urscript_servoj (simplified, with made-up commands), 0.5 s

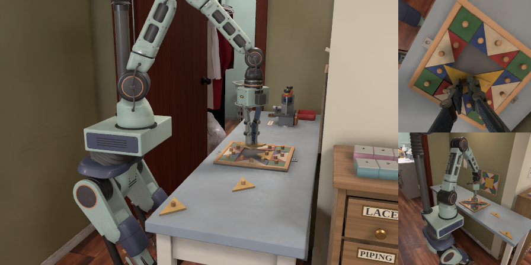R joints -21 19 -7 118 3 43 53, 428 103 74, 0 -1 -100, 65 76 -1, 11. Torso joints 337. Base. Camera 668 -1214 461, -30 92 -27, 95 31 0
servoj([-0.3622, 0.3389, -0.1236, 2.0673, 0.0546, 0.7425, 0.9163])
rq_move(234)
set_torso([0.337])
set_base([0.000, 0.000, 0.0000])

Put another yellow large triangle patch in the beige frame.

servoj([-0.4754, 0.4256, -0.1445, 1.9696, 0.0848, 0.7521, 1.2093])
rq_move(255)
